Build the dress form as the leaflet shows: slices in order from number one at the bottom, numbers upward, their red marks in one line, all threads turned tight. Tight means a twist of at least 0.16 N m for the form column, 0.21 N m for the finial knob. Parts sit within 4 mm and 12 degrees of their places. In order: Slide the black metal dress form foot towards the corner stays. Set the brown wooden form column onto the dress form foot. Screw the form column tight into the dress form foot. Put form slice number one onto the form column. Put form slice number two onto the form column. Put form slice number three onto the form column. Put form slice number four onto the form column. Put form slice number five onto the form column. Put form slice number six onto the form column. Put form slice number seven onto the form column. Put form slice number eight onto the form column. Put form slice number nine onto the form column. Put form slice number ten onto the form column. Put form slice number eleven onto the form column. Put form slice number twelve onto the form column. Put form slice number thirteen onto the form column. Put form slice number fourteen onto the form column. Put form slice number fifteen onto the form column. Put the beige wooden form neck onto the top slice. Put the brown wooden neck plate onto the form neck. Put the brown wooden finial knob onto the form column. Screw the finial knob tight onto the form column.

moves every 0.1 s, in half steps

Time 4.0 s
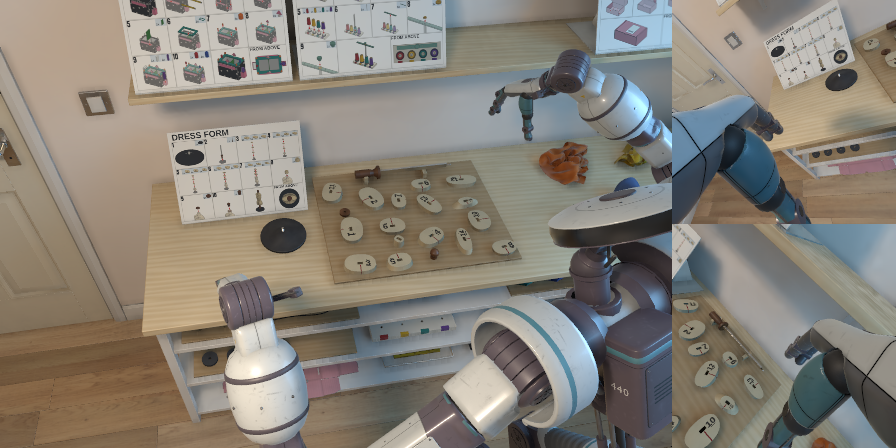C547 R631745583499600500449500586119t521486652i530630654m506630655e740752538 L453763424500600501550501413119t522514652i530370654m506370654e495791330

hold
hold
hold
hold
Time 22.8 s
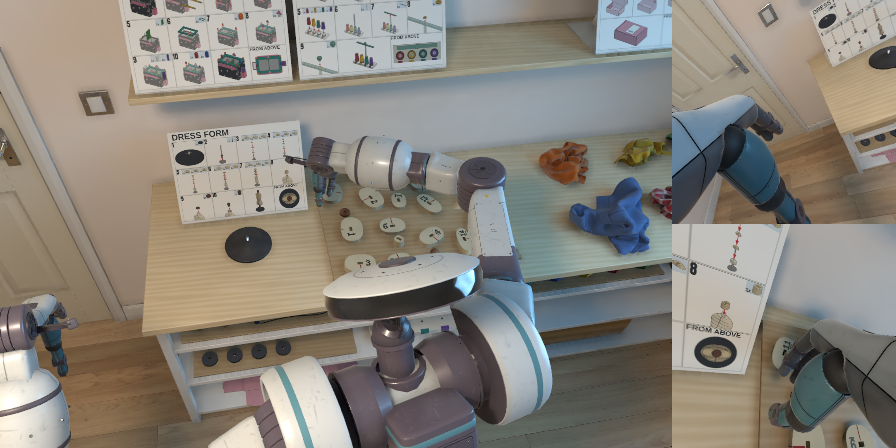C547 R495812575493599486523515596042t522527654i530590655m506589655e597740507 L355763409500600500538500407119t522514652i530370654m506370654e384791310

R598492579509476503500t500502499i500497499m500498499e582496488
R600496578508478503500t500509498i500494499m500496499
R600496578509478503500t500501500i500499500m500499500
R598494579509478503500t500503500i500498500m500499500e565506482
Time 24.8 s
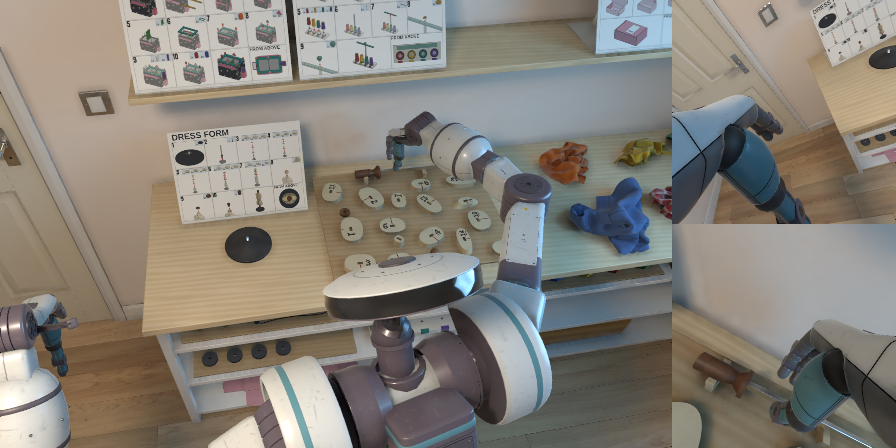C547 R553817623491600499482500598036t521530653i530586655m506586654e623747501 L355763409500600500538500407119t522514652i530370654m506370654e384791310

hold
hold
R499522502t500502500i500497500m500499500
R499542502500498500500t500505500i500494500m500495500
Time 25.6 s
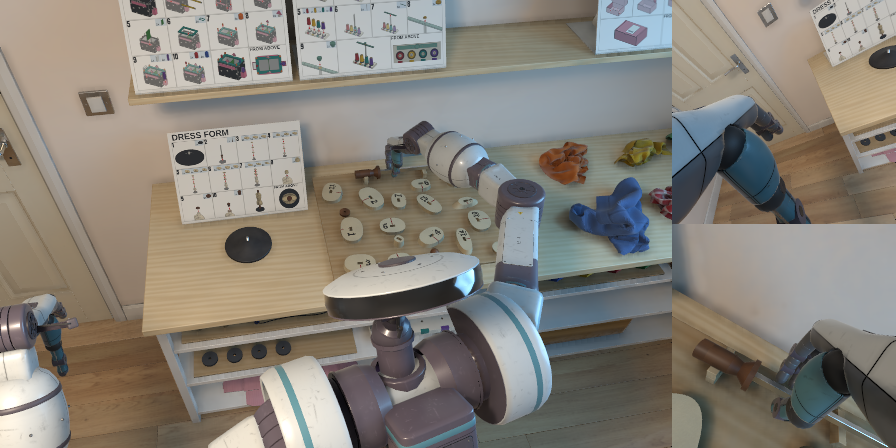C547 R553826624491600498481500598022t521535653i530577655m506580654e620752501 L355763409500600500538500407119t522514652i530370654m506370654e384791310

Rt500504500i500494500m500495500
Rt500504500m500495500
Rt500504500i500495500m500495500
Rt500504500i500499500m500495500
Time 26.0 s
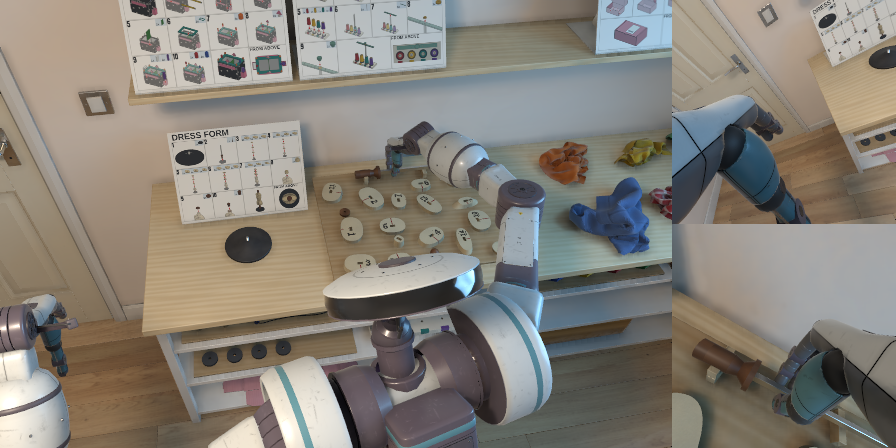C547 R553826624491600499481500598011t522540653i530571655m506573654e620752501 L355763409500600500538500407119t522514652i530370654m506370654e384791310

Rt500505500m500495500
Rt500505500m500495500
Rt500505500m500499500
Rt500508497i500493497m500497498
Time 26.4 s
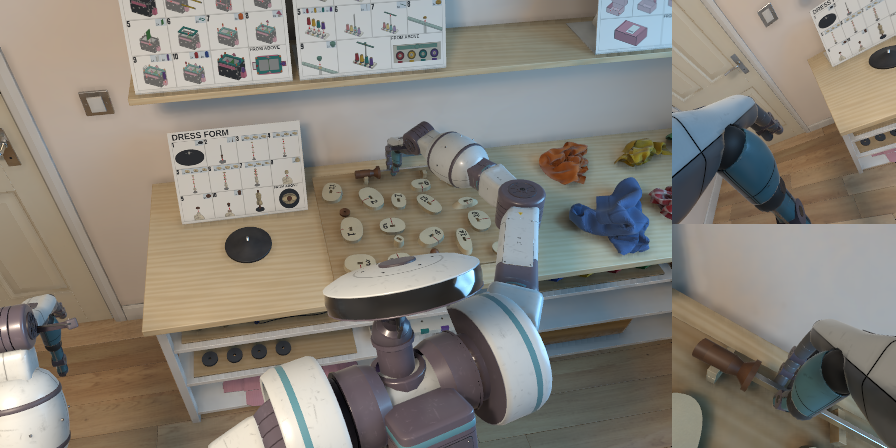C547 R553826624491600499481500598006t522544654i530571655m506570655e620752501 L355763409500600500538500407119t522514652i530370654m506370654e384791310

Rt502518493i500485495m501493496
Rt503528488i499479492m501489494
Ri499481492
Ri499480491m500489495
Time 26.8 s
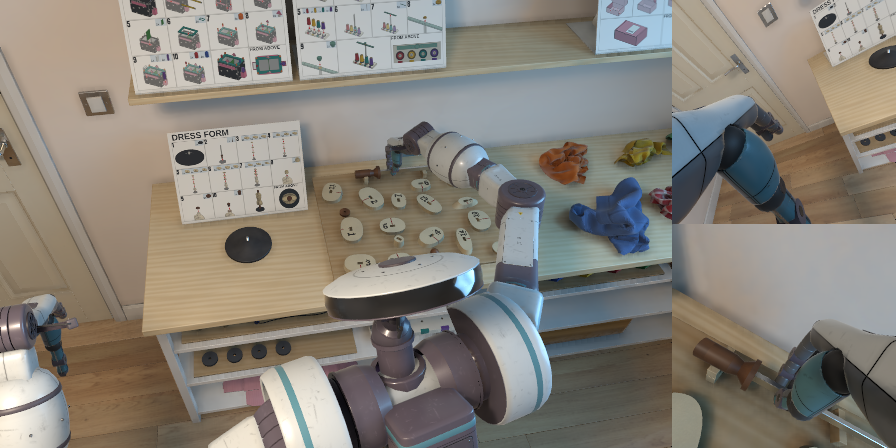C547 R553826624491600499482500598002t522546653i529569655m506569654e620752501 L355763409500600500538500407119t522514652i530370654m506370654e384791310

hold
R500498500i500481492
hold
hold
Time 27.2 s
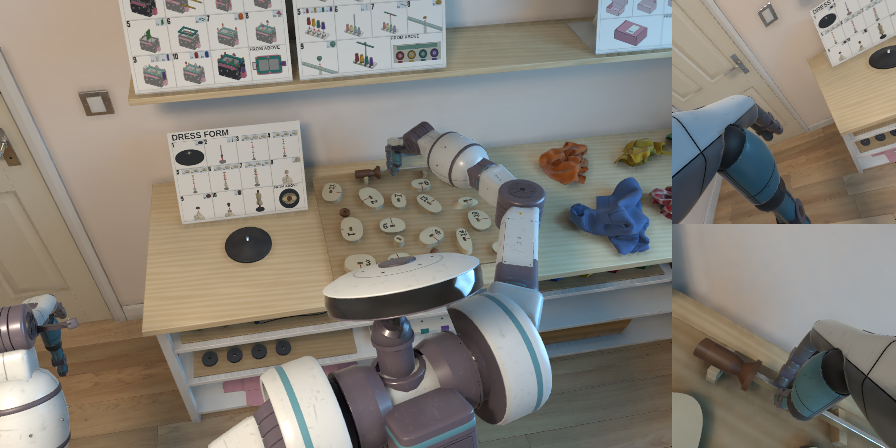C547 R553826624491600499481500598002t521546653i528568654m505568654e620752501 L355763409500600500538500407119t522514652i530370654m506370654e384791310

R501464498
R497430495e515462499
R488408479e527450496
R476408458499500497500e533452490
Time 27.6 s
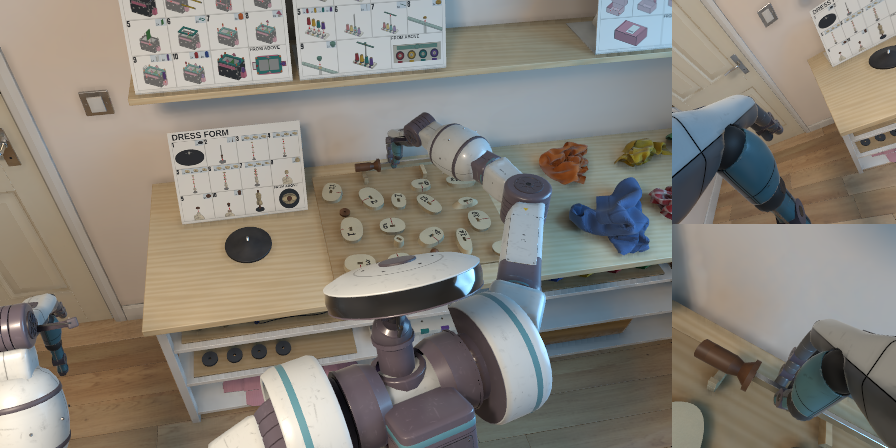C547 R553817623491600499481499598002t521546653i528568655m505568654e624746500 L355763409500600500538500407119t522514652i530370654m506370654e384791310

R460418432499496489500e533454490
R445426412500494481500e523450493
R438436401501492473500e509452497
R435436398500490468500e496450501
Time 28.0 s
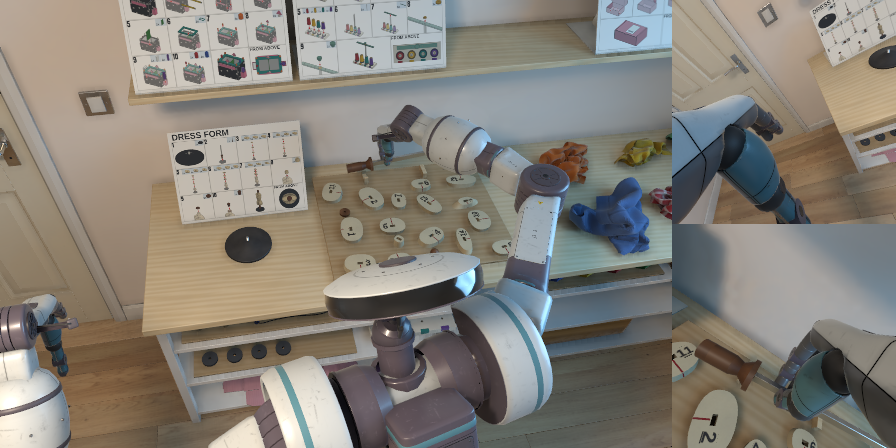C547 R543800605504600500478501598002t521546653i528568655m505568654e629736498 L355763409500600500538500407119t522514652i530370654m506370654e385791310

R433436399501488465500e473448510
R428442400501488460500e458448513
R419444403504488457500e434450520
R409450406505488455500e409448524
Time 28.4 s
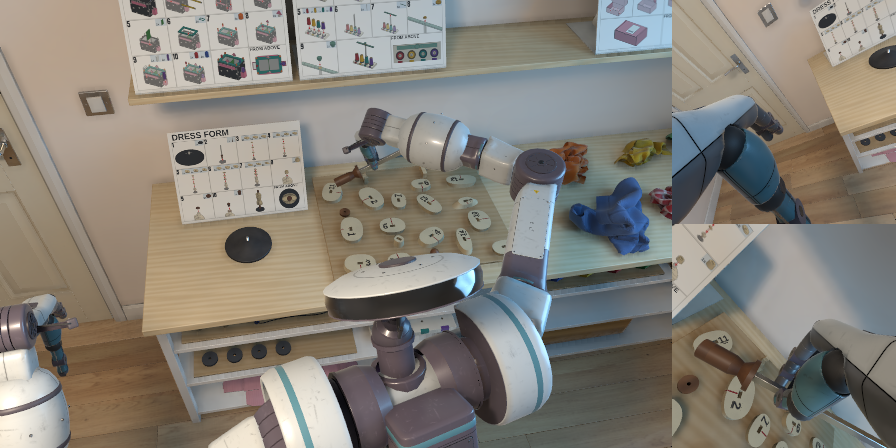C547 R532788587526596504472504596002t521546653i528568655m505568654e622726501 L355763409500600500538500407119t522514652i530370654m506370654e384791310

R399460411507490454500e388448526
R391466417510490453500e370450522
R384480425510490451500e344460519
R378486431512490451500e332468511
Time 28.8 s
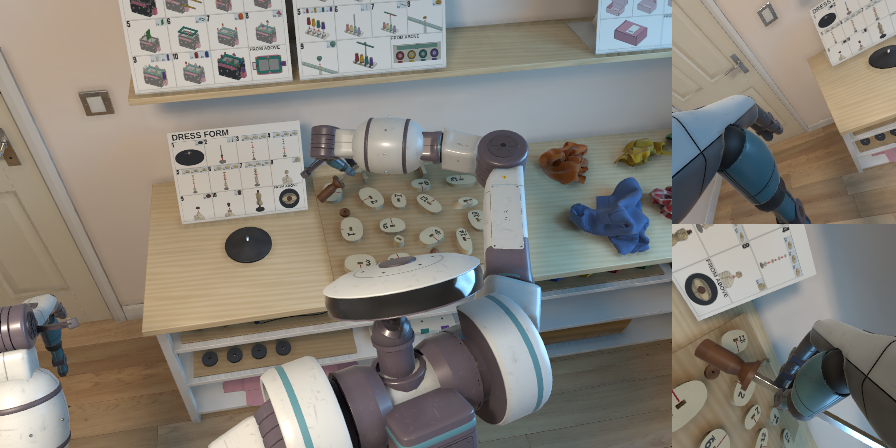C547 R510780568559580514466508594002t521546653i528568655m505568654e597716505 L355763409500600500538500407119t522514652i530370654m506370654e384791310

R370494441514490452500e318478500
R368502447518490453500e312488487
R366512453519490456500e312502475
R366512459520492458500e312514462
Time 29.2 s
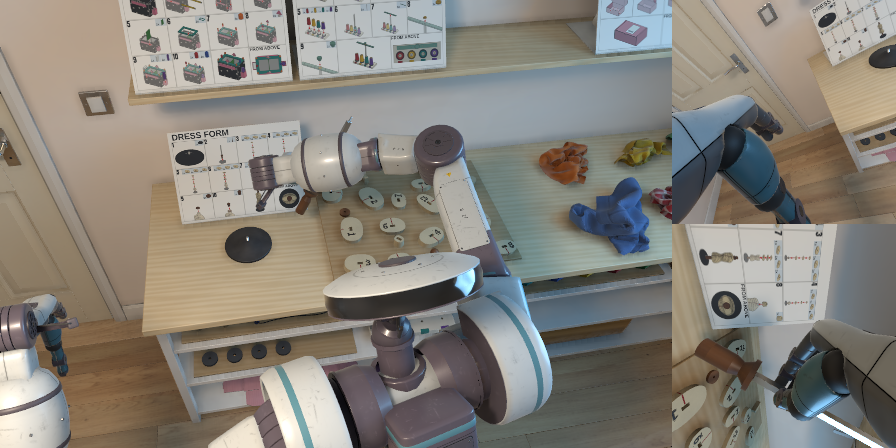C547 R488779558578557525463509593002t521546653i528569655m505568654e560714503 L355763409500600500538500407119t522514652i530370654m506370654e384791310

R367512462520492460500e319522449
R367512462521492463500e331536439 Le500500500
R368518460520492467500e352578439
R367512462520492471500e371606438
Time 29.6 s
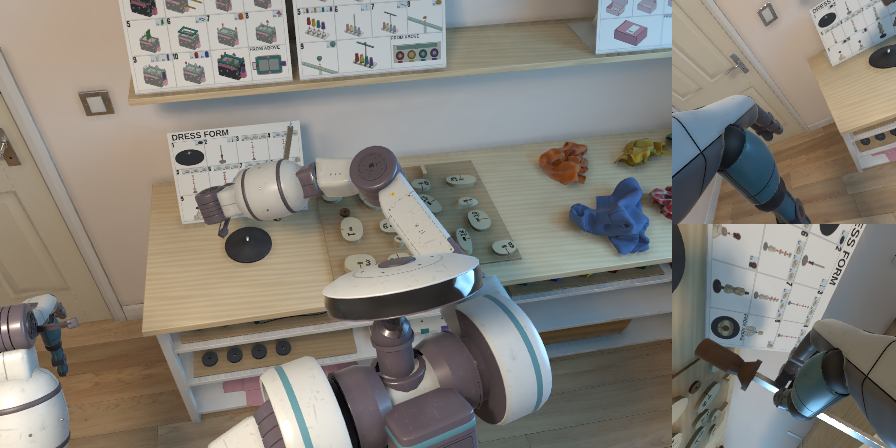C547 R457780550589527536461506592002t521546653i529569655m505568654e525723492 L355763409500600500538500407119t522514652i530370654m506370654e384791310

R374518462519492475500e378618429
R381520464516494478500e387616416
R410534472511496487500e416604423
R445548481504496493500e447586444
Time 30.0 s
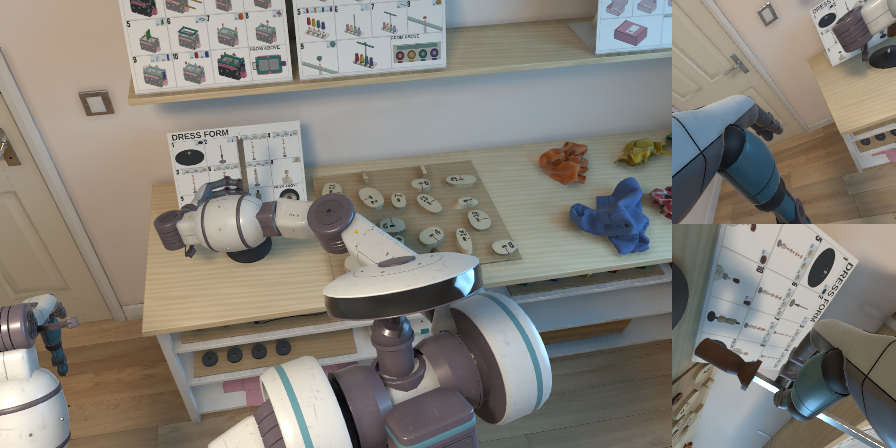C547 R435783544591511540460503591002t521546653i529569655m505568654e501746476 L355763409500600500538500407119t522514652i530370654m506370654e384791310

R477536494e480550472
R496516501
hold
hold
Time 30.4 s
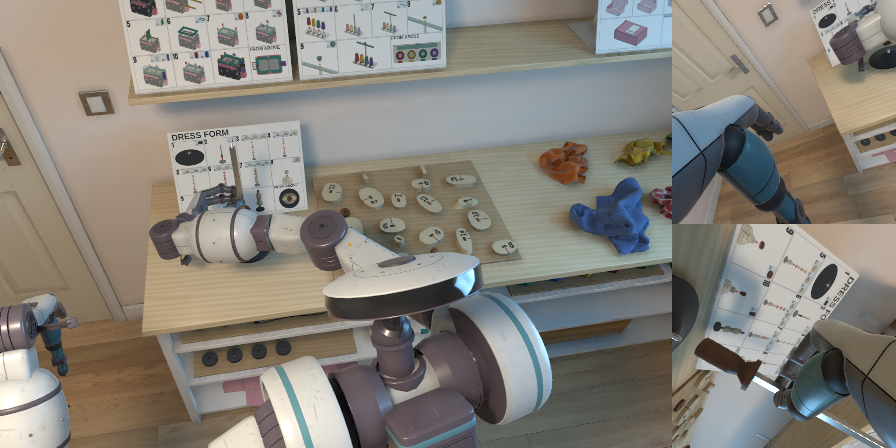C547 R431789543591509541458502591002t521546653i529569655m505568654e499753472 L355763409500600500538500407119t522514652i530370654m506370654e384791310

hold
hold
R498500499
R498502499
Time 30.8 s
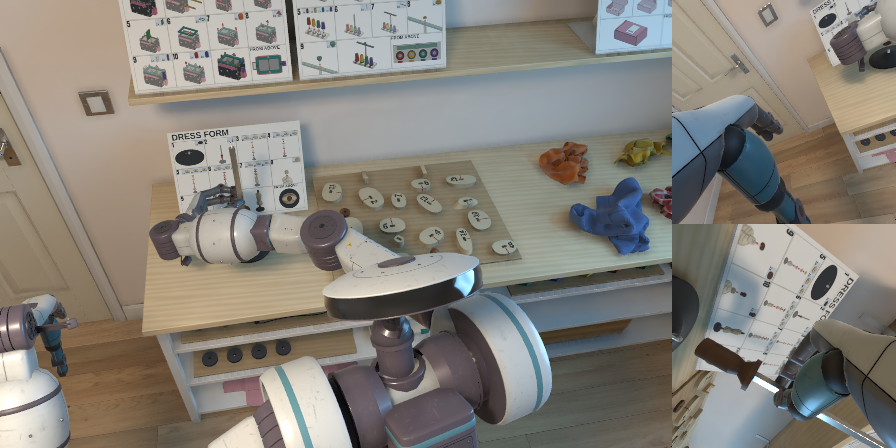C547 R430789543590509542458503591002t521546653i529569655m505568654e499753472 L355763409500600500538500407119t522514652i530370654m506370654e384791310

hold
hold
hold
R501514498501502498500
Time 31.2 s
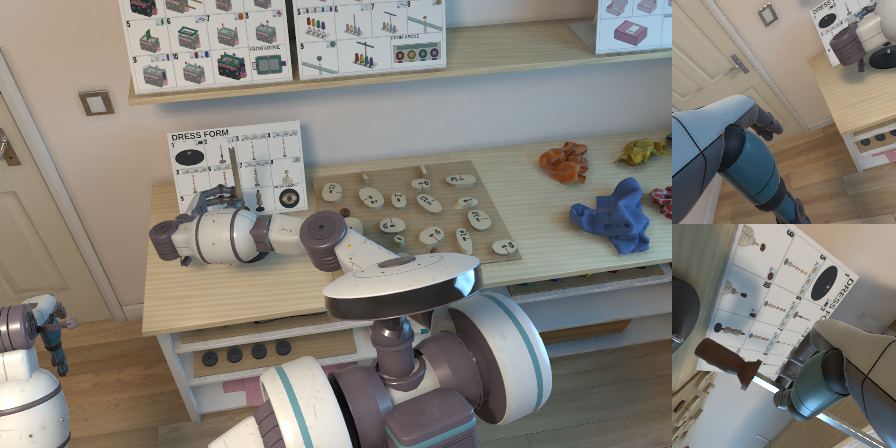C547 R430789543591509541458502591002t521546653i529569655m505568654e498753472 L355763409500600500538500407119t522514652i530370654m506370654e384791310

R500526494499504497500e489534482
R501528492499504497500e491538482
R499520496499504497500e491526482
hold
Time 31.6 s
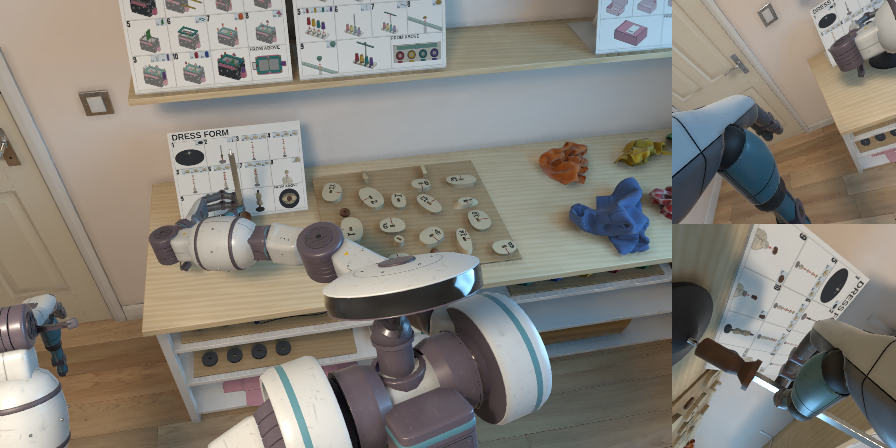C547 R430794541592508538461504592002t521546653i529569655m505568654e496759468 L355763409500600500538500407119t522514652i530370654m506370654e385791310

R501502498t502527489m501491496
hold
hold
R500500500
hold
